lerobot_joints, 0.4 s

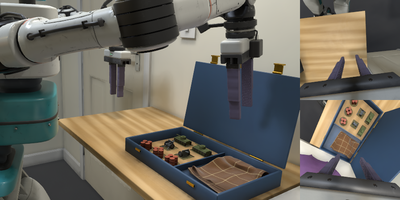R joints 104 47 -90 82 -85 94 -95, 556 -291 186, 15 3 -99, 76 64 13, 80. L joints 121 64 -116 125 -77 85 -103, 361 270 107, -1 0 -100, -34 94 0, 44. Torso joints 274. Base. Camera 141 -904 364, 28 93 -23, 96 -28 3
{"right_j1.pos": 104.5, "right_j2.pos": 46.8, "right_j3.pos": -89.6, "right_j4.pos": 81.8, "right_j5.pos": -85.4, "right_j6.pos": 94.5, "right_j7.pos": -94.8, "right_grip.pos": 63, "left_j1.pos": 121.0, "left_j2.pos": 64.1, "left_j3.pos": -115.6, "left_j4.pos": 125.0, "left_j5.pos": -77.3, "left_j6.pos": 84.8, "left_j7.pos": -103.1, "left_grip.pos": 34, "t1.pos": 273.6, "forward.pos": 0.0, "left.pos": 0.0, "turn_left.pos": 0.0}

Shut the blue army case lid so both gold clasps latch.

{"right_j1.pos": 108.6, "right_j2.pos": 42.7, "right_j3.pos": -88.9, "right_j4.pos": 78.5, "right_j5.pos": -83.9, "right_j6.pos": 97.1, "right_j7.pos": -110.5, "right_grip.pos": 63, "left_j1.pos": 121.0, "left_j2.pos": 64.1, "left_j3.pos": -115.7, "left_j4.pos": 125.0, "left_j5.pos": -77.4, "left_j6.pos": 84.7, "left_j7.pos": -103.1, "left_grip.pos": 34, "t1.pos": 273.8, "forward.pos": 0.0, "left.pos": 0.0, "turn_left.pos": 0.0}
